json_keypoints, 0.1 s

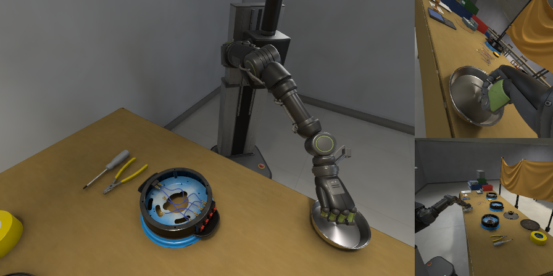R 712 -15 43, 22 10 -97, 97 -12 20, 0, tips 19 42 96, 23 57 96, 7 50 64, -12 47 58, -25 45 53. Camera 909 -435 579, -73 16 -66, 20 98 2
{"arm": {"points": [686.2, -27.4, 159.1, 702.3, -14.3, 40.5, 721.7, -16.7, 44.6], "thumb": [18.9, 42.1, 95.9], "index": [22.7, 57.3, 96.2], "middle": [6.7, 50.1, 64.4], "ring": [-11.8, 47.0, 57.7], "little": [-25.4, 45.3, 53.2]}}

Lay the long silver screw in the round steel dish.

{"arm": {"points": [686.2, -27.4, 144.6, 702.6, -14.3, 26.0, 722.0, -16.6, 30.1], "thumb": [19.0, 43.9, 95.2], "index": [23.1, 53.9, 93.7], "middle": [6.8, 50.1, 64.0], "little": [-25.8, 45.3, 52.7]}}
